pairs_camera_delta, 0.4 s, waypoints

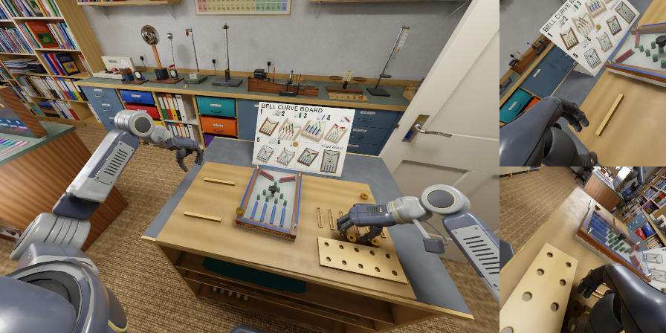R 326 216 544, 0 76 65, -93 -25 29, 39, tips 15 20 124, 23 74 126, 6 74 126, -10 40 66, -21 39 59. L -215 -7 642, 0 76 65, -61 52 -60, 39, tips 15 -20 125, 24 -74 125, 6 -73 125, -10 -41 66, -21 -40 59. Base. Camera 563, 0 -76 -65

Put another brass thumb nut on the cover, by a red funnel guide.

R: position x=+3 y=+11 z=+10 rotation rx=+0.0 ry=+0.0 rz=+0.0 grip=-16 thumb thumb_x=+0 thumb_y=+7 thumb_z=+0 index index_x=+0 index_y=-11 index_z=+0 middle middle_x=+0 middle_y=-11 middle_z=+0 ring ring_x=+0 ring_y=+1 ring_z=-1 little little_x=+1 little_y=+1 little_z=+0 | L: position x=+0 y=+0 z=+0 grip=-1 thumb thumb_x=+0 thumb_y=+0 thumb_z=+0 index index_x=+0 index_y=+0 index_z=+0 ring ring_x=+0 ring_y=+0 ring_z=+0 little little_x=-1 little_y=+0 little_z=-1 | base forward=+0 left=+0 turn_left=+0.0
